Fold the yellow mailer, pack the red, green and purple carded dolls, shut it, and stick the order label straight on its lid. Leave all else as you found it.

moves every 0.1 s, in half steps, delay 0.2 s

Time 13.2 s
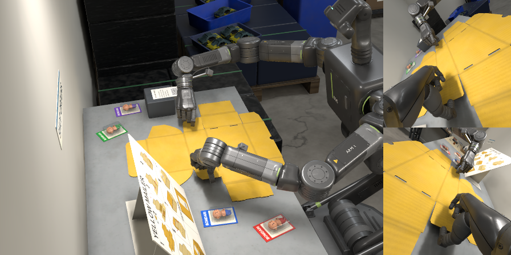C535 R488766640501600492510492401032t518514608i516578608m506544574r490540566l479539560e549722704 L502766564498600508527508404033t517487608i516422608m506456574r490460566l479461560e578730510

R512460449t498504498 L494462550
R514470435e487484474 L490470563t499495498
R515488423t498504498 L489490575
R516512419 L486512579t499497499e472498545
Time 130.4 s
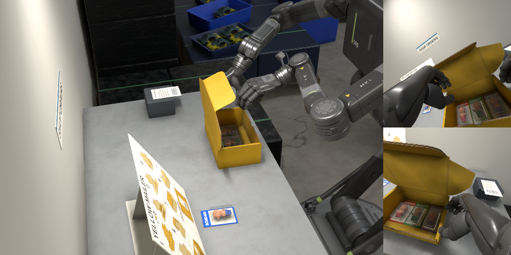C535 R523742638508585447400504491045t515519624i521578625m504580625r488579622l473581609e588698730 L536721599455589497584544532021t515472625i521436625m504435625r487434621l473432609e588692531

R484460536494500501500t499491502m500498501r500498500l500498500 L511492441527494475500e541494436
R481468542494500501500t499490503i500503501m500501501r500497500l500497500 L509494439529494475500e547492435
R479470544494500501500t500496501m500498500l500498500 L505494434529494475500
R479472542492500501500t501500500i500501500m500499500r500497500l500498500 L502494426529496477500
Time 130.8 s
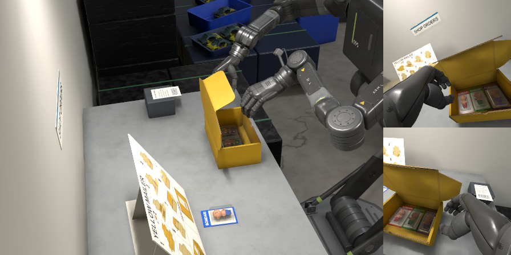C535 R520734645507583445400503491038t515522624i521574625m504576625r488576622l473578609e590692735 L539720588472595513588521542022t515471625i521435625m504435625r487434621l473432609e596692518

R479474542492500501500t501506499i500497500m500497500 L496496411530498481500
R479474542492502503500t500502500i500498500m500498500r500498500l500497500 L485494400529500489500
R477472542492502503500t500503500l500498500 L471494394524504499500
R474474535490502501500t500508498i500496499m500497499r500497500l500497500 L461496397521506506500e570478449
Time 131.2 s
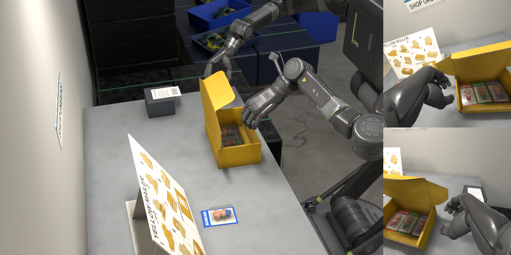C535 R515729654507580440400502491035t516523624i521573625m504574625r488573622l472576609e593687739 L539720573486594532589498546022t515471625i521435625m504435625r487434621l473432609e608689505

R465476526486502500500t499500500i500500501m500499500 L455498400521506512500
R460482512482504500500t500505500i500497500m500498500r500497500l500497500e489502493 L451498414522506517500
R458486499482504500500t500497501i500500501 L448502438526508517500
R461492490482504500500t500501501i500496500m500495500r500498500l500497500 L450506464530508517500
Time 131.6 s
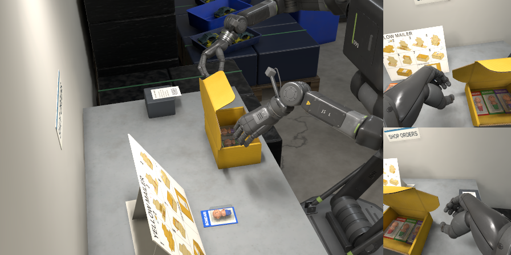C535 R509724660505575434400500493029t515527623i521571625m504572625r488570622l472572609e595685741 L530719553483586547591495541022t515471625i521435625m504435625r487434621l473432609e623686494

R462494484482506500500t500502500i500497500m500498500 L453510485534506518500
R462496482482506498500t500501500r500497500l500498500 L458512499534506520500
R462494480482506498500t500501500i500498500m500499500l500498500 L459510508532506520500
R471496485486504500500t500508498i500495499m500497499 L467508506525504515500
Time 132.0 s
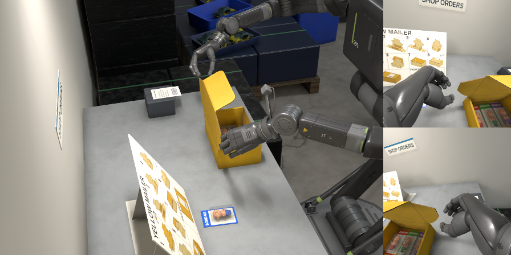C535 R500722657503565424400500496025t515528624i521567625m504568625r488568622l472569609e591688737 L520720547477571566593498535022t515471625i521435625m504435625r487434621l473432609e627688493

R487496493492502501500t499500500i500499500m500498500 L484504502513502507500
Rt500504499i500497499m500499500
Rt500496501i500502500m500499500
Rm500499500
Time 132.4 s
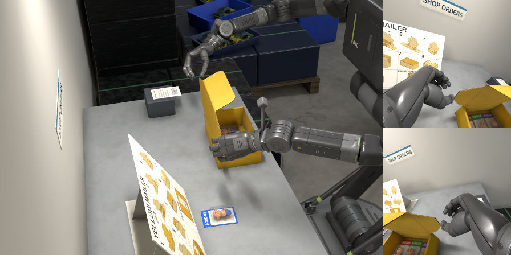C535 R495721655502559419400500498019t515531623i521564625m504566625r488566622l472568609e587692733 L514721548473559576595501533022t515471625i521435625m504435625r487434621l473432609e625693495

Ri500502501
hold
R500498500
L502498502
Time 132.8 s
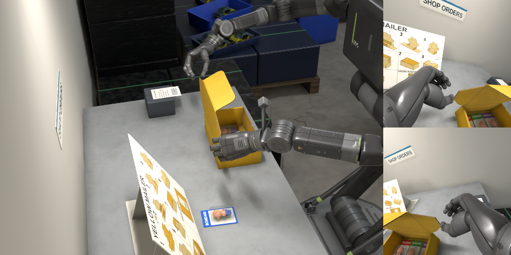C535 R495721655501559419400500498022t515529624i521566625m504566625r488566622l472568609e587692733 L514721548473559576594501533022t515471625i521435625m504435625r487434621l473432609e625693495

L502498502
hold
hold
R502498480 L498498520
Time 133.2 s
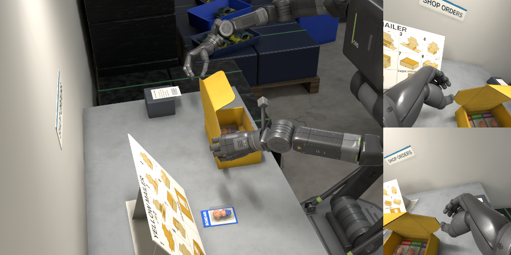C535 R495721655501559419400500498022t515529624i521566626m504566625r488566622l472568609e587692733 L514721548473559576594501533022t515471625i521435625m504435625r487434621l473432609e625693495

R504498462t500502500i500498499m500498500r500498500l500498500 L494498540t500498500i500501500m500502500r500502500l500502500
R507498454t500505499i500496499m500499500 L493498546t500496499m500501500
R506498460t500502500i500497500m500499500r500497500 L496498538t501490497i500504499m500502499r500504500l500504500
R507496469i500501500r500497500l500497500 L499498532t500497500i500503500m500503500e487502509
